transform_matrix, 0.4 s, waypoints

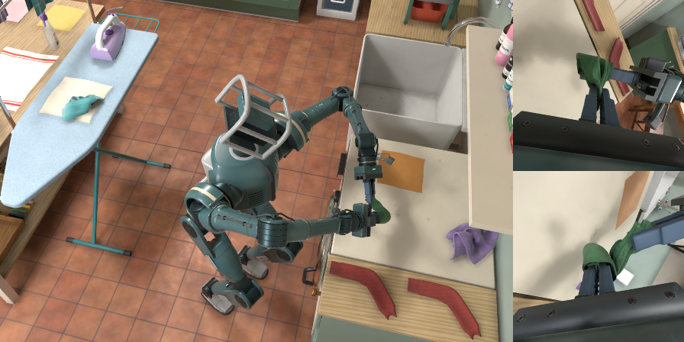R 491 174 951, 30 80 -53, -43 60 67, 4. L 438 210 976, 56 -58 -60, -29 -81 51, 7. Base. Camera 739 -856 2458, -37 49 -79, 79 61 0
right matrix: -0.850 -0.435 0.298 0.491 -0.029 0.603 0.797 0.174 -0.527 0.669 -0.525 0.951; gripper: 0.004
left matrix: 0.778 -0.291 0.556 0.438 0.110 -0.809 -0.578 0.210 0.618 0.511 -0.597 0.976; gripper: 0.007
base: 0.000 0.000 0.000

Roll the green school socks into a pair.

right matrix: -0.890 -0.345 0.299 0.491 0.034 0.604 0.796 0.174 -0.455 0.719 -0.526 0.951
left matrix: 0.773 -0.290 0.564 0.442 0.115 -0.810 -0.575 0.200 0.624 0.509 -0.593 0.960; gripper: 0.006
